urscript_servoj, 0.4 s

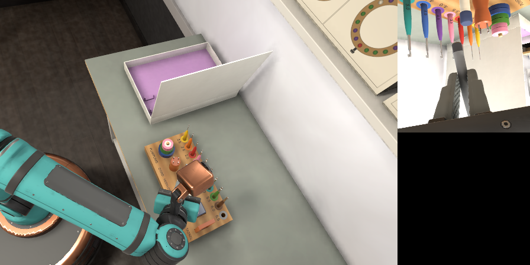R joints 64 -2 113 61 86 -118, 471 -392 977, 74 48 -48, -59 80 -10, 12. Camera 230 -516 1743, 43 25 -87, 74 -64 18
servoj([1.1129, -0.0356, 1.9643, 1.0649, 1.5000, -2.0625])
rq_move(227)

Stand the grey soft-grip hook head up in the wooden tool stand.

servoj([1.1334, 0.1898, 1.8050, 1.0650, 1.5544, -2.0909])
rq_move(234)
